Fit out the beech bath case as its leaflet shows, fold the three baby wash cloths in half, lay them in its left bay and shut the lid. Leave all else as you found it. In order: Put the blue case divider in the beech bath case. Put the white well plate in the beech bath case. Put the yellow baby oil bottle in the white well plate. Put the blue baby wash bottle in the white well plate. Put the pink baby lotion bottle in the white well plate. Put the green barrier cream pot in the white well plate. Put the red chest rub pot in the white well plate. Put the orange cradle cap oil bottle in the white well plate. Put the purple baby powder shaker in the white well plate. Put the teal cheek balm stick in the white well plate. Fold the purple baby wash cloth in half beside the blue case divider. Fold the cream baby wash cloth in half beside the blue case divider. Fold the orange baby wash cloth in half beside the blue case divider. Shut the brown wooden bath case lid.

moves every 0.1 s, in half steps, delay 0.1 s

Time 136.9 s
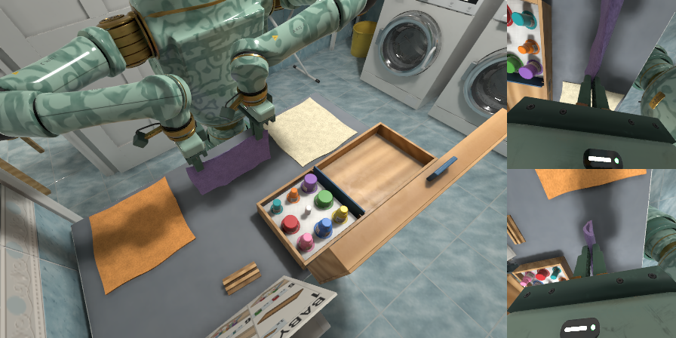C554 R453619340500600500444500583007e382557327 L492618364501600500444500583004e552549401

hold
hold
hold
hold
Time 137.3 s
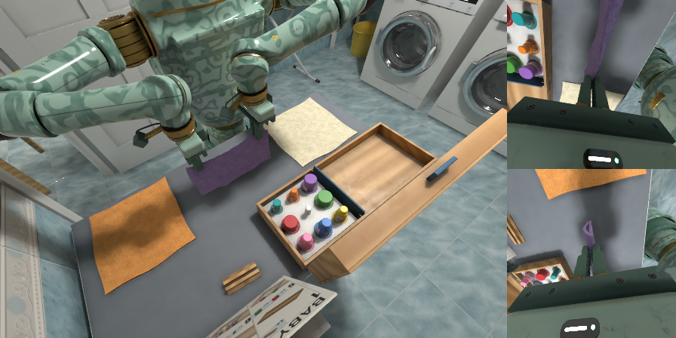C554 R453619340500600500444500583007e382557327 L492618364501600500444500583004e552549401

hold
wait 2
B500503500
B499512500
B497525500
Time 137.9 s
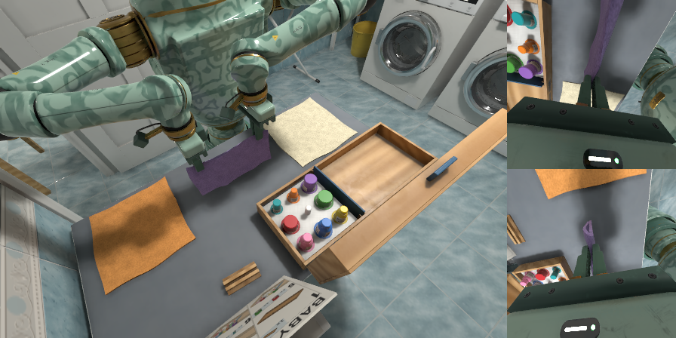C554 R453619340500600500444500583007e382557328 L492619364501600501444500583004e552549401

B496538500
B496548500
R503498504 B495553500
B495555500
